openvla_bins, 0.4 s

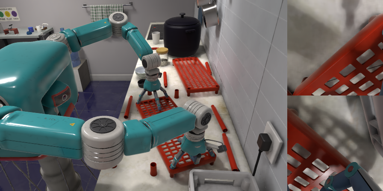R 167 234 741, 5 85 53, -96 20 -22, 126, tips 0 -82 118, -17 0 79, 0 75 122, -100 0 104. L 47 27 1083, 6 85 52, 96 -20 22, 126, tips 0 75 121, 97 0 107, 0 -76 121, -98 0 107. Base. Camera 637, -6 -85 -53

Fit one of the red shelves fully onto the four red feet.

128 128 128 128 128 128 250 128 142 132 128 128 128 128 125 128 128 128 128 128 128 128 128 128 128 247 128 128 128 128 128 128 128 128 128 128 128 128 128 128 128
